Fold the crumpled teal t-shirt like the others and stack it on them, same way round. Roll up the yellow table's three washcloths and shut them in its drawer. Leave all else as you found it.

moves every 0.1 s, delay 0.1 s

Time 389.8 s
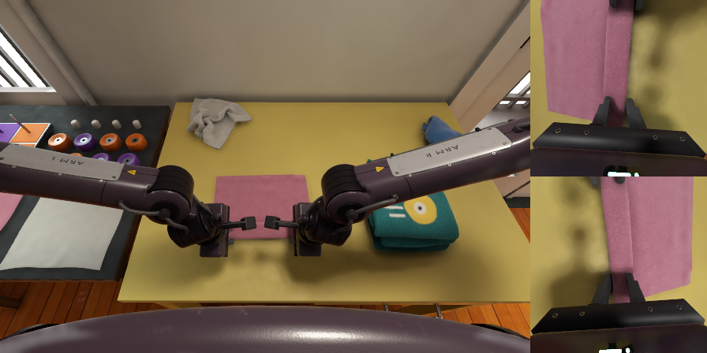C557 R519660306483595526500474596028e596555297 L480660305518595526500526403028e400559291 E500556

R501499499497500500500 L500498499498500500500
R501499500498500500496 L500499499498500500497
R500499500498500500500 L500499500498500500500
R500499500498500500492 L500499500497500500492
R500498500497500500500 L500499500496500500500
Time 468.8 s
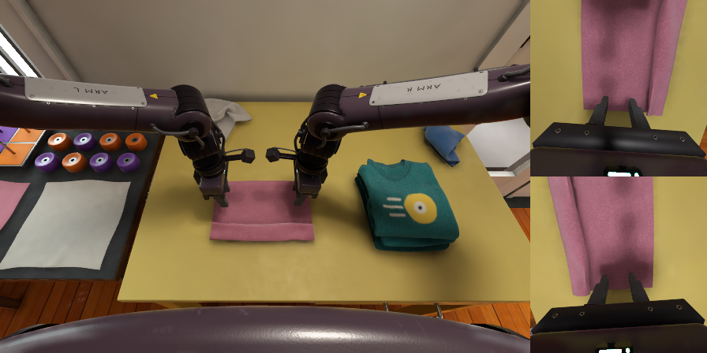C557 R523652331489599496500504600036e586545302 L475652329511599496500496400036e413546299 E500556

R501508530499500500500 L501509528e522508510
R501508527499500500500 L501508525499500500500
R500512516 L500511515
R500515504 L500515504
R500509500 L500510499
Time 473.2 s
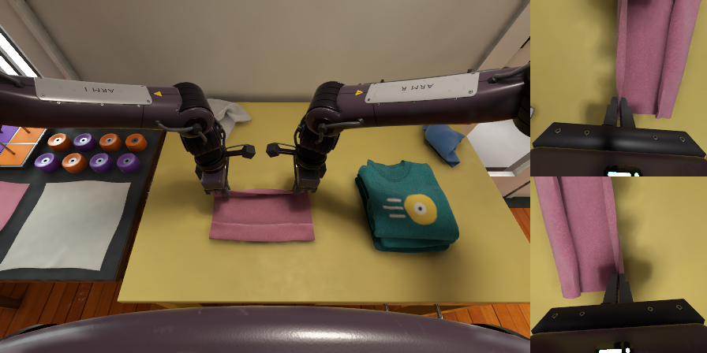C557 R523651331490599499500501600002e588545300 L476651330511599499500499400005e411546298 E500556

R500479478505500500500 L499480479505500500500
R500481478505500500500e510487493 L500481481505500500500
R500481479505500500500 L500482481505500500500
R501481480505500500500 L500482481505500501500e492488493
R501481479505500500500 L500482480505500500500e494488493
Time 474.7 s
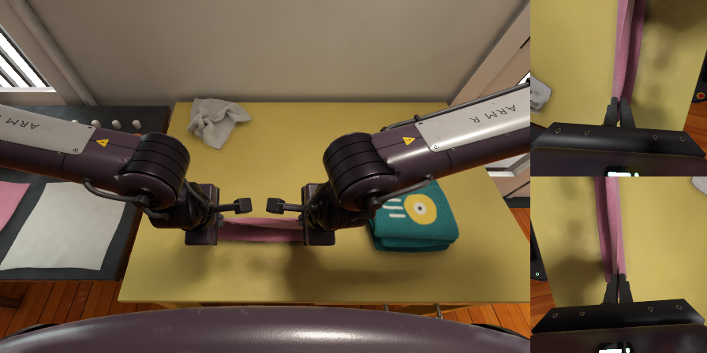C557 R523637305489595530500469595002e595537296 L475638305511595530500530405005e402540291 E500556

hold
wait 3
R500492499 L500496499
R500485499e501488496 L500492498
R500482498 L501491497
R500483498 L501492496
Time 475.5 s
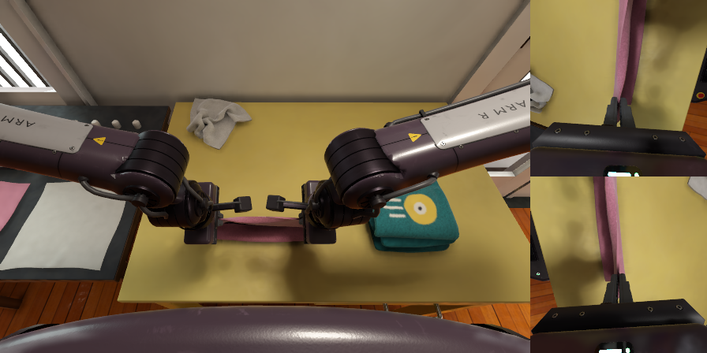C557 R523633305489595531500469595002e595533294 L475636305511595530501530405005e401538291 E500556

R501490499 L500494498
hold
hold
hold
hold
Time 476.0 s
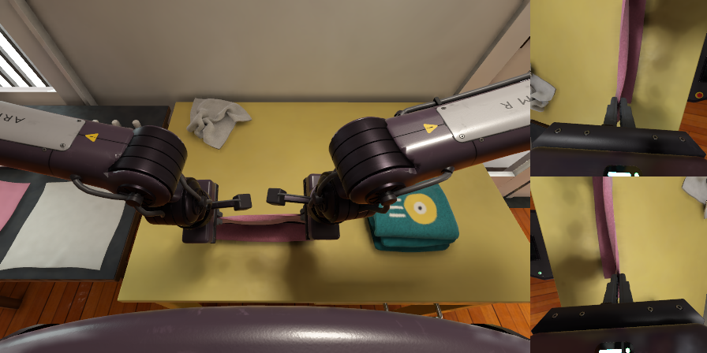C557 R523629305489595530500469595002e596532293 L475634305511595530500530405005e401538291 E500556

R500499498
hold
R500504495502500500500 L500504495502500501500
R500515485505501500500 L501513487505501501500
R500522478506501500500 L501519482506501500500e513510511
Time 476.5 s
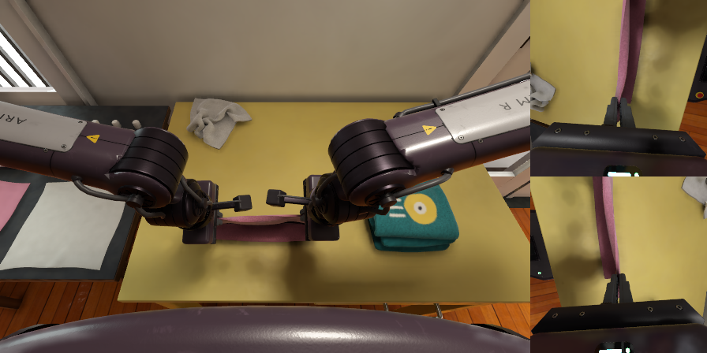C557 R523631303489594532500467595002e594534296 L475636303510594532500532405005e403540293 E500556

R499521479505500500500 L500518483505500500500e513513511
R499518483504500500500 L500515486505500500500e511514509
R500517485504500500500 L500514487504500500500
R500517485503500500500 L500513488503500500500
R500517486503500500500 L500514489503500500500
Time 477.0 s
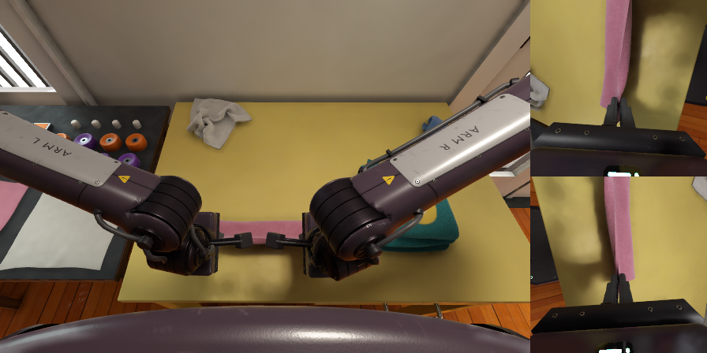C557 R523641294490591540500460592002e584541302 L476645296510591540500540408005e409545297 E500556

R500517487 L501514490503500500500
R500518487502500500500e480517507 L501514490502500500500
R500517488502500500500e481516506 L500513491502500500500
R500515491 L500512493e501513500
R501514493501500499500 L500511495e495513496
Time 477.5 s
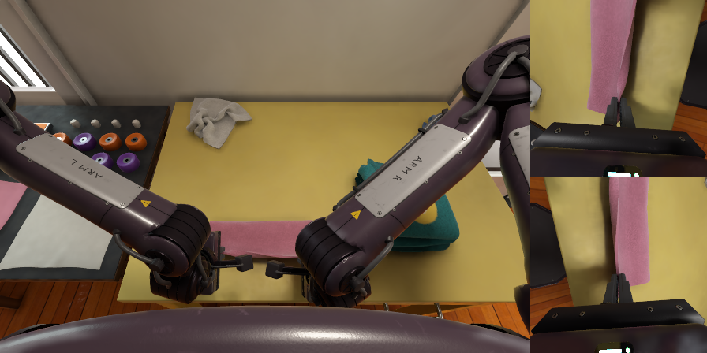C557 R523651288489589543500456590002e573550306 L476652291510589544500544410005e414554300 E500556

R501514494 L500511496e492513495
R500511495 L500509497e492510496
R500506497
hold
hold
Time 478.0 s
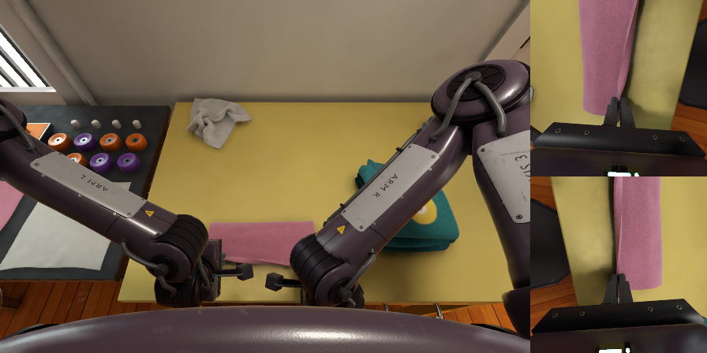C557 R523658286490589544500456590002e570557306 L476658290510589544499544410005e412560299 E500556

hold
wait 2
L501500499
hold
hold
R501499496497500500510e513498497 L501499495497500500510
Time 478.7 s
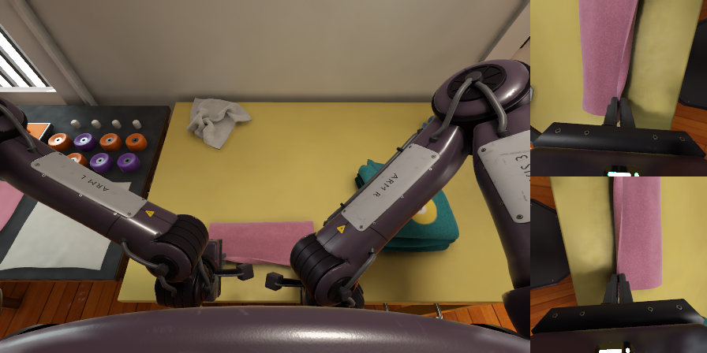C557 R523658286490589544500456590002e570557306 L476658290510589544500544410005e412560299 E500556

R500499493494500501513e523496495 L501498491494500500511
R500499492493500501500e525498494 L501498490494499500500
R500499493493500500522e523501495 L501498490494499500520
R500499492492500500500e522500495 L500498490492500500500
R500498491491500500516e520498494 L500498490491500500510
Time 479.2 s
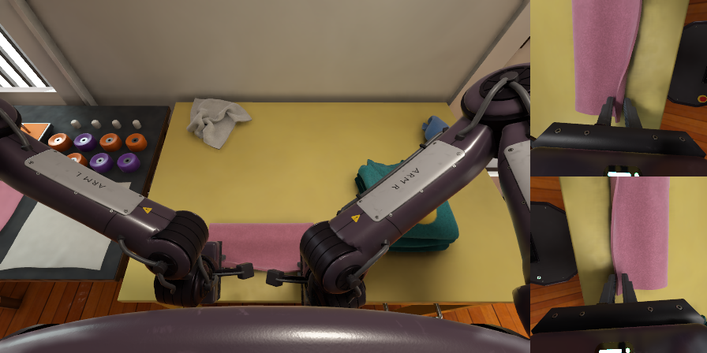C557 R523658283490593535500465594018e579557304 L476658286510593535500536407025e411559298 E500556

R500497492491500500500 L500497490491500500500
R500495492492500500508 L500496490491500500508
R499490495493500501500 L501490493493500500500
R500485498495500500508 L500484496495500500508
R500482499496500500500 L500482498496500500500
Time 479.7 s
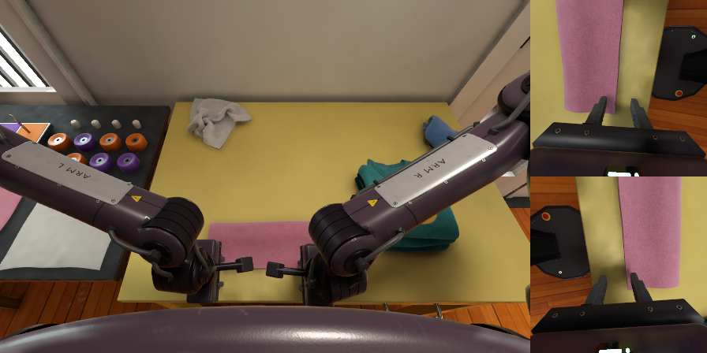C557 R523655279489598519500480598042e587554301 L476655281510597520500520402043e407555297 E500556

R500482501495500500510 L500483501496500500509
R500486514495500500500 L501486512495500500500
R500490528495500500510 L501490526494500500510
R500492535494500500500e515488491 L500492532494500500500e492488493
R500493535494500500506e509490494 L500493532494500500507e496489496
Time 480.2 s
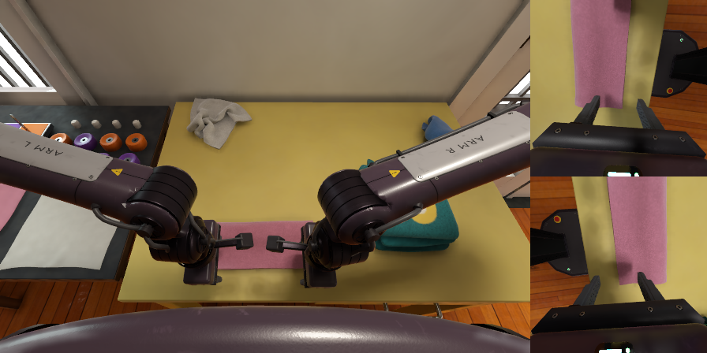C556 R523647286489599511500489599070e594547298 L476647287511599511500511401070e403549294 E500556

R500498529496500500500e505496497 L500498528496500500500
R500504524497500500506e501502500 L500504523497500500505
R500507522497500500500e498503502 L500507521497500500500
R500507521497500500500 L500506520497500500500
R500504512 L500504512
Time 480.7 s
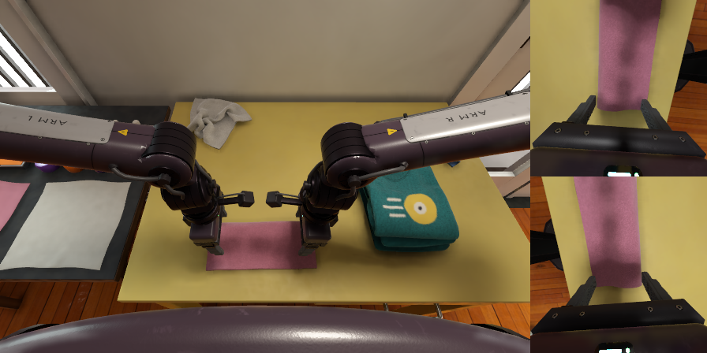C557 R523647302489599502500498600082e596545296 L476647302510599502500502400082e402546293 E500556

R500500503
hold
hold
hold
hold
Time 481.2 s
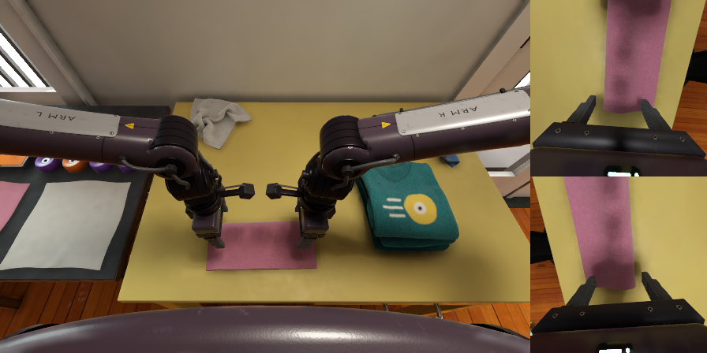C557 R523648305489599500500500600082e595545297 L476648305510599500500500400082e403547294 E500556

R500501500 L500500500
L499500500
hold
hold
hold
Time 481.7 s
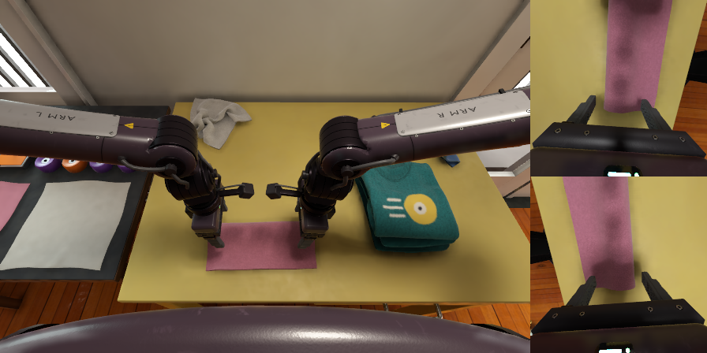C557 R523649306489599500500500600082e595545297 L475649306510599500500500400082e403547293 E500556

R500507501498500500497 L501507499498500500497
R500515502497500500494 L501516500497500500495
R501519503497500500500 L500519501497500500500
R501519502497500500492 L500518500497500500500
R500518500498500500500 L500518499498500500496
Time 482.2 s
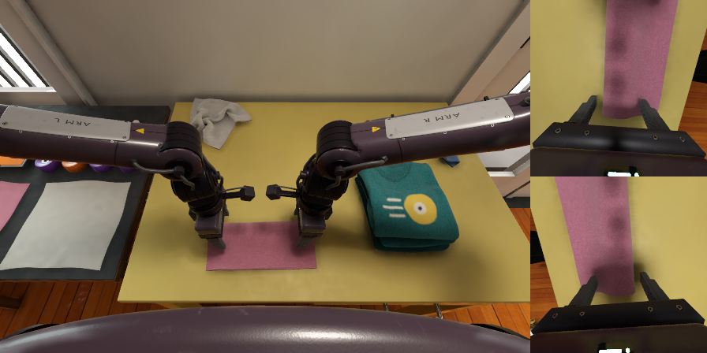C557 R523657307490599495500505600074e593550298 L476656306510599495500495400077e405552295 E500556

R500516499 L500517498
R500510499 L499510498
L500502499
hold
R500499499500500500493 L500499500500500500493
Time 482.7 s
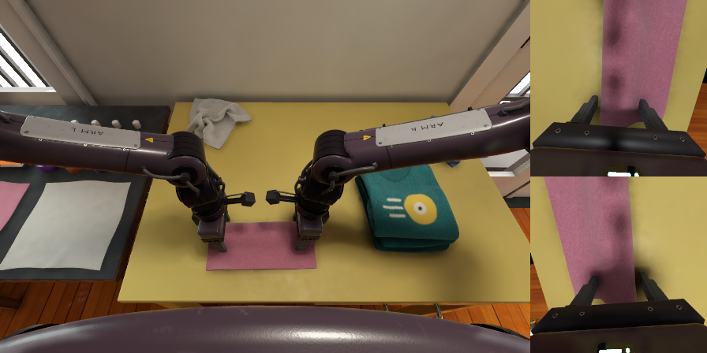C557 R523661307490599495500505600074e592553299 L476661306510599495500495400074e406555296 E500556

hold
hold
hold
R500499500500500500493 L501499499500500500490
L501499500500500500490
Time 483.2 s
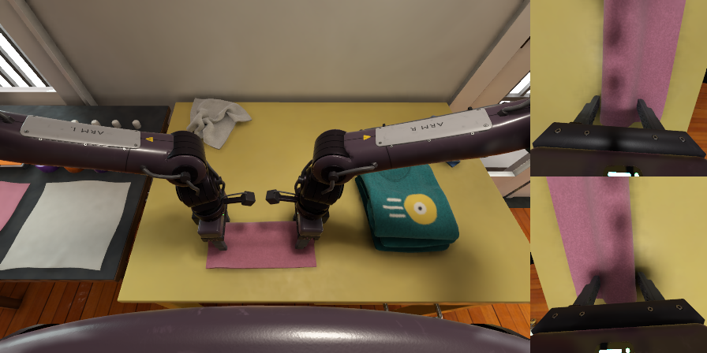C557 R523661307490599494500506600060e592553299 L476661306510599494500494400057e406554296 E500556

L500499500500500500503
hold
hold
hold
hold
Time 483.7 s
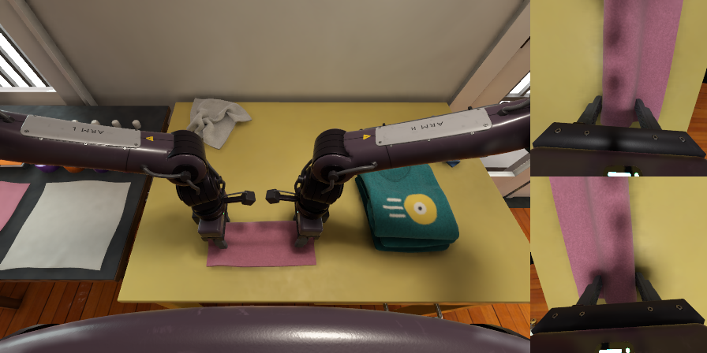C557 R523661307490599494500506600060e592553299 L476661306510599494500494400060e406554296 E500556

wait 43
R500499499500500500490 L500500499501500500492
R500499499501500500490 L500499499
L500499499501500500490
R501499499 L500498500
R501498499501500500490 L500498499501500500490
R500498499501500500490 L500498499501500500490
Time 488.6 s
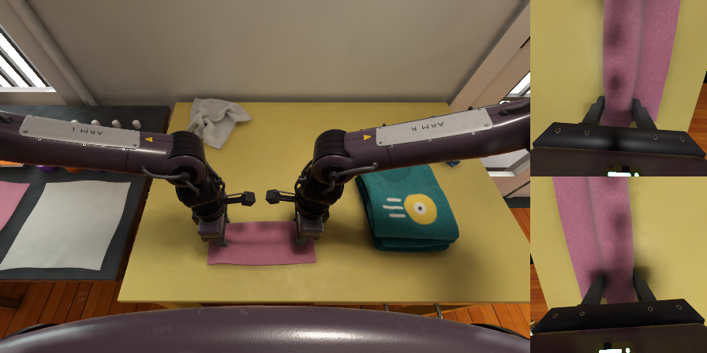C557 R523661307490599495500505600044e593553299 L476661306510599496500496400043e406554295 E500556

R500499499501500500497 L500499499501500500497
R500499499e497496501 L500499499
R500498499501500500494e498496501 L500498499501500500495
R500498499502500500500
R500498499502500500496 L500498499502500500496
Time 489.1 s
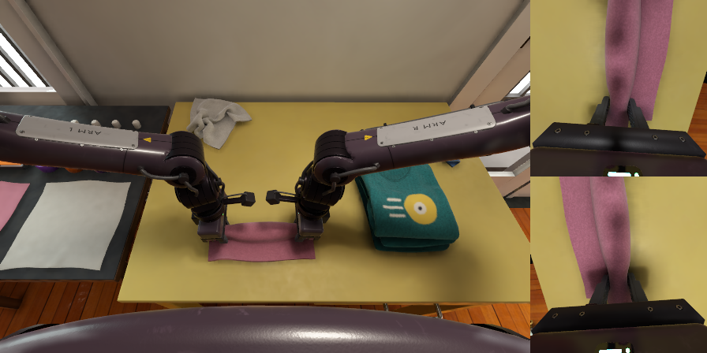C557 R523660307489599497500503600032e592552299 L476660306510599497500497400033e405554295 E500556

hold
R500498500501500500500 L500499499502500500500
Le503497501
R500499499501500500500 L500499499
hold
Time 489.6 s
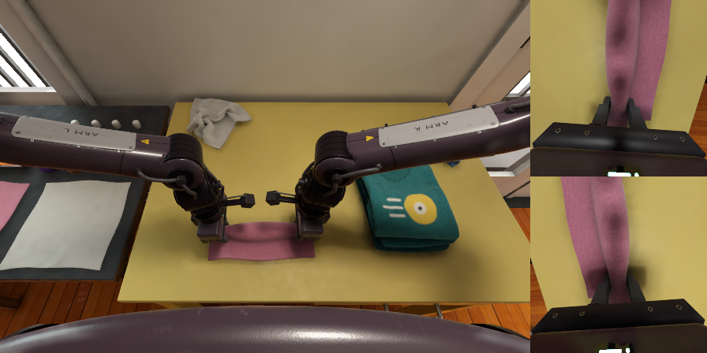C557 R523660307489599499500501600028e593551299 L476660306511599500500500400029e405553295 E500556

hold
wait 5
R501499499500500500490 L500499499500500500490
R501499499500500500490 L499499499500500500490
R501499499500500500490 L499499499500500500490
R500499499500500500490 L500499499
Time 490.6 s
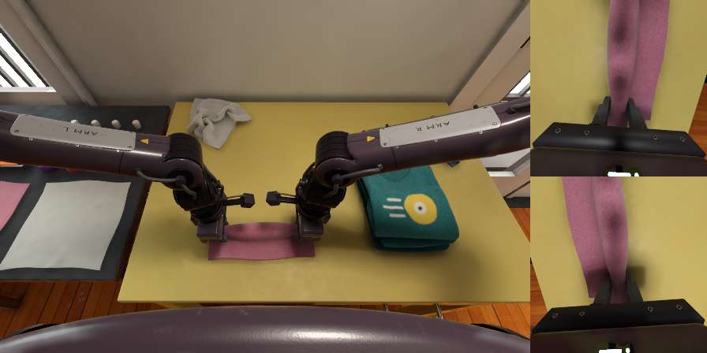C557 R523659307489599500500500600020e593551298 L475660306511599500500500400029e405553295 E500556

R500499499 L500498499
R500497500501500500500 L500496500500500501494
R500493501503500500500 L500493502503500501500
R501489503506500500500 L500489504506500500492
R501487504507500500500 L500487505507500500492
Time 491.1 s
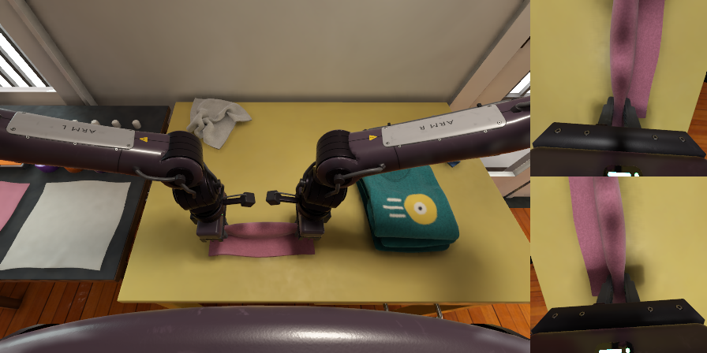C557 R523657308489599503500497600017e593550298 L475657307510599503500503400013e405552295 E500556

R500487504507500500500 L500487505507500500503
R500493502504500500508 L500492503
hold
hold
L500500499500500500497
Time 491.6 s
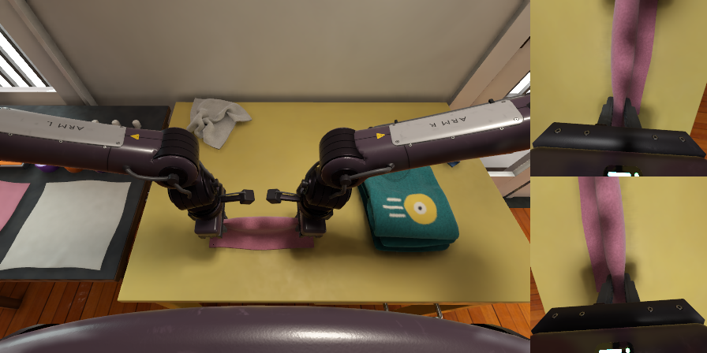C557 R523654310489599510500490599017e595548297 L475653309510599510500510401018e404550294 E500556

R500499499500500500504 L500499499500500500494
R500498499501500500500 L500498500501500500500
R500497500501500500490 L500498501502500500490
R500497501501500500500 L500498500502500500494
R500496502503500499495 L500496502502500500500
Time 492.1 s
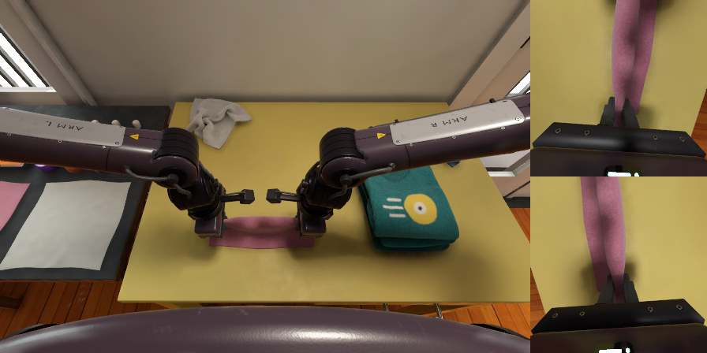C557 R523653310489599511500489599014e595548297 L476653309510599511500511401013e403549294 E500556

R500492504505500500500 L500492505505500500500
R500489505507500500500 L500489506508500500500
R500488505508500500500 L500488506509500500500
R500488506509500500500 L500488507509500500500
R500488508510500500500 L500489509510500500500
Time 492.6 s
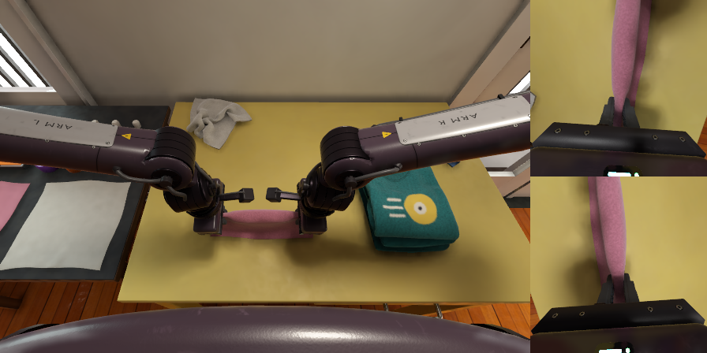C557 R523648313489597522500478597015e596546297 L476648313511597523500523403014e402548293 E500556

R500489509511500500500 L500489509511500500500
R500489509512500500500 L500488509512500500500
R501490508510500500500 L500490507510500500500
R500494503 L500494503
R500498500502500500500 L500498501502500500500
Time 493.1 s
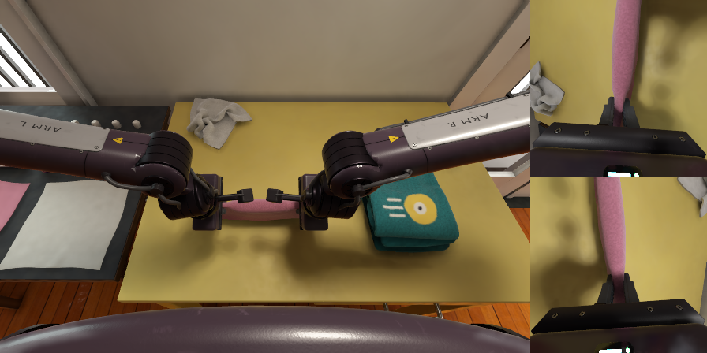C557 R523643318489591540500460592015e596544296 L476643318511591540500540408014e401546292 E500556

hold
hold
hold
hold
hold
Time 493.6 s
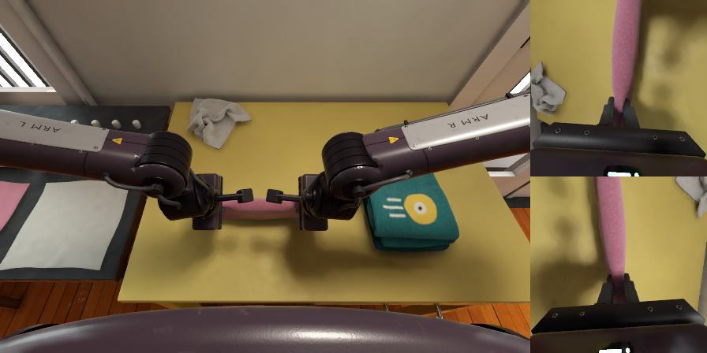C557 R523643318489591541500459591015e596544296 L476643318511591540500541409014e401546292 E500556

R500499498
L500499499
hold
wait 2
R500502500504500499500e495501503 L500502499505500500500
R500505500508501499500e492503504 L500505499508500501500
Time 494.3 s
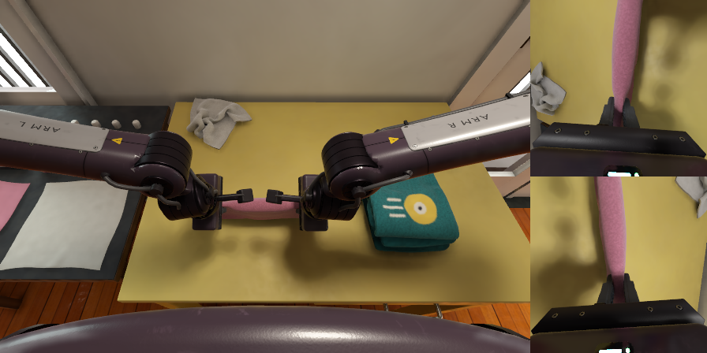C557 R523643318489590541500458591015e596544296 L475643318511590541500541409014e401546292 E500556

R501507499509501500500e494507504 L500506498509499500500e505505504
R501506498508500500500 L500506497509499500500
R501506495505500500500 L501506495506500500500
R500507492502500500500 L500506492
R500507490 L500506490501500500500
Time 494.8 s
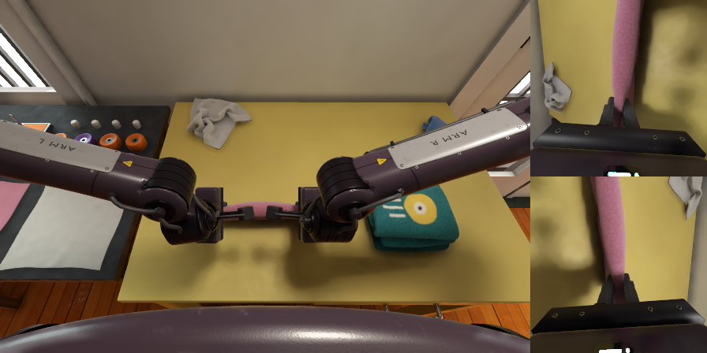C557 R523647316490585552500447585015e592548299 L475647316510584553500553415014e403550294 E500556

R500506489 L500507490500500500500
R500508488496500500500 L500508488496500500500
R500510486491500500500 L500509486491500500500
R500510486489500500500 L500510486489500500500
R500509486488500500500 L500510486489500500500
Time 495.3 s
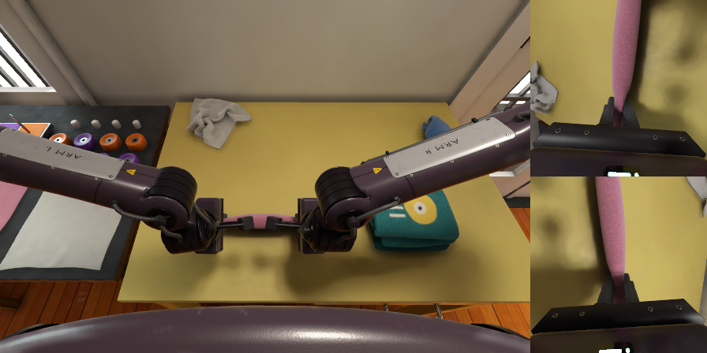C557 R523652310490589545500455589015e592550299 L476651310510589545500545411014e403552294 E500556

R500508488487500500500e502498500 L500508488488500500500
R501507489487500500500 L500507489486500500500
R500507490486500500500 L500507490486500500500
R500507490486500500500 L500507490486500500500
R501506492485500500500 L500506492485500501500
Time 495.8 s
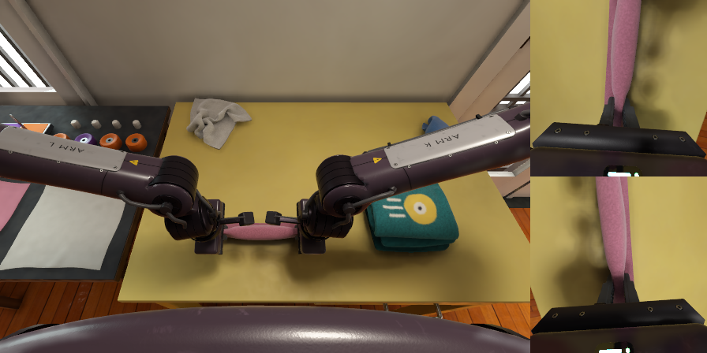C557 R523657304490598519500481598015e594551298 L475657304510597520500520402014e403553294 E500556

R501505493485500500500 L500505493485500500500e504498504
R500502496491500500500 L500502495491500500500
hold
R500499498
L500500499
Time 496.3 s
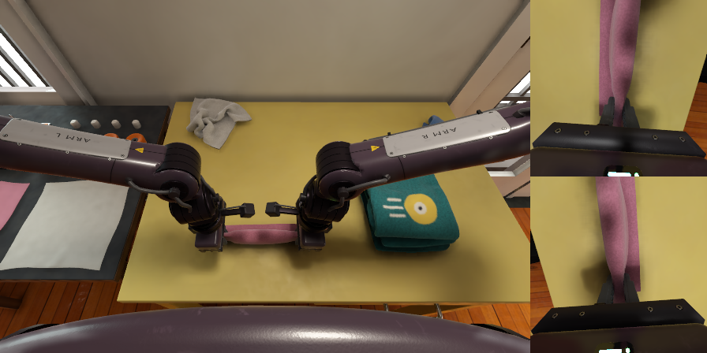C557 R523658302490599505500495600015e594551298 L476658302510599506500506400014e404552294 E500556

L500500499499500500500
R500500500498500500500 L500500500498500500500
R500500501493500500500 L500500501493500500500
R501500501488500500500 L500500501487500500500
R501500501485500500500 L500500501484500500500
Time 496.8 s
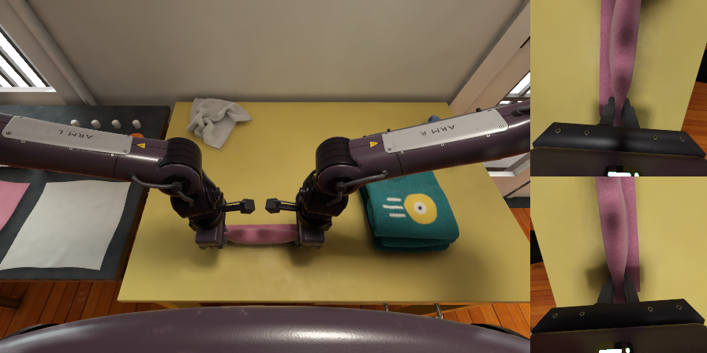C557 R523658303490599498500502600015e594551298 L476658303510599499500499400014e404552295 E500556

R500500502484500500500 L500500502484501500500
R500499502484500500500e488500507 L500500502484500500500
R501499501485500500500 L499499501484500500500
R501499501485500500500 L499499501484500500500
R500499501487500500510 L500499501486500500510
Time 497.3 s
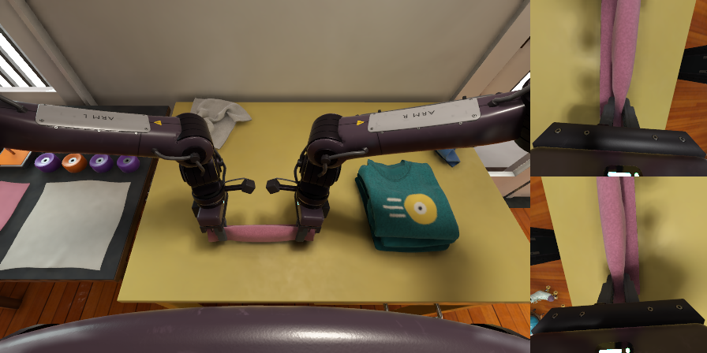C557 R523658304490594466500534594015e588553301 L475658304511593466500466406014e411554299 E500556

R500499501495500500505 L500499501495500500507
R501499501504500500515 L500499501504500500517
R500499500509500500500 L500499500509500500500
R500499500510500500515 L500499500510500500520
R500500501511500500500 L500499501510500500500
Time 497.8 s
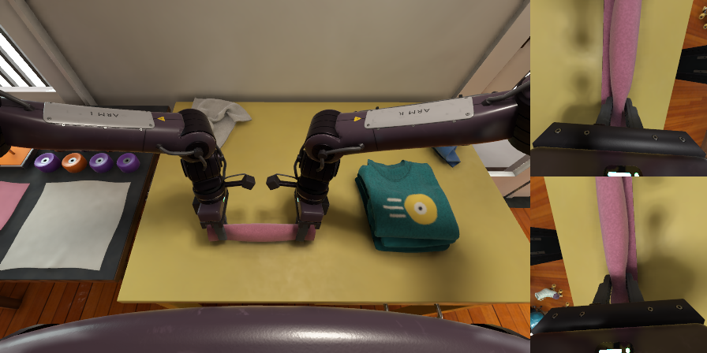C557 R523658305489595471500529596039e589552300 L475658305511595471500471404028e410554298 E500556

R500500501511500500513 L500500502511500500524e494495497
R500500501511500500500 L500500501511500500500
R500500500511500500512 L500500500511500500512
R500499499510500500500 L500500499510500500500
R500498500508500500512 L500499499508500500512
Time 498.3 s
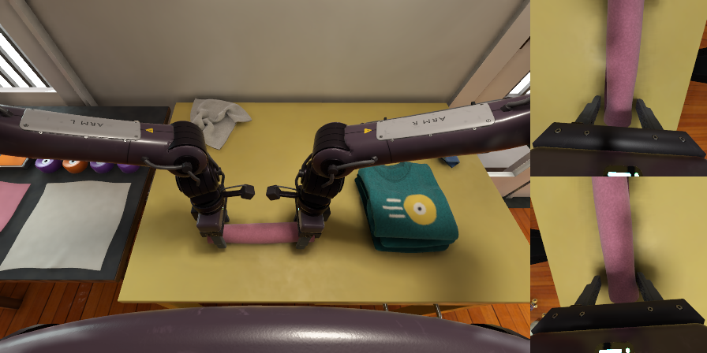C557 R523659305489599491500509600064e593552299 L475659306511599490500490400064e406553296 E500556

R500499500507500500500 L500499499507500500500
R500499499506500500500 L500499499506500500500
R500499499504500500500 L500499499504500500500
hold
hold
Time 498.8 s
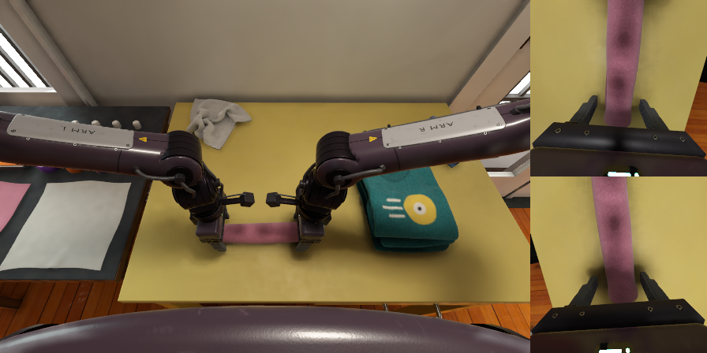C557 R523658306489599500500500600076e594551298 L475658306511599499500499400076e404553295 E500556

R500505500500500500490 L501504500500500500490
R501508500500500500482 L501507501500500500482
R501506500 L500505500
L500501500
hold
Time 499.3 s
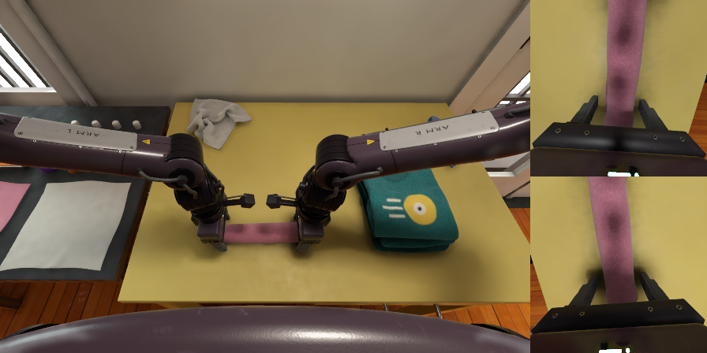C557 R523661306489599500500500600072e593553298 L476661306511599499500499400066e405554295 E500556

hold
hold
R500499499500500500492 L500499499501500500492
hold
hold
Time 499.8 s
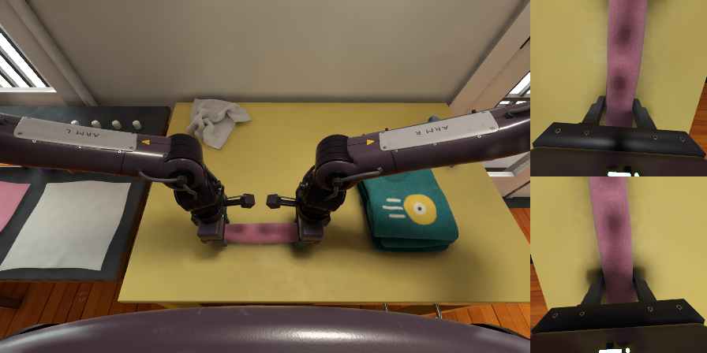C557 R523661306489599500500500600050e593553298 L476660306511599500500500400050e405554295 E500556

hold
R500500499500500500490 L500500499500500500492
R500500499500500500490
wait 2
R500499497 L500499497
R500498492 L500498492
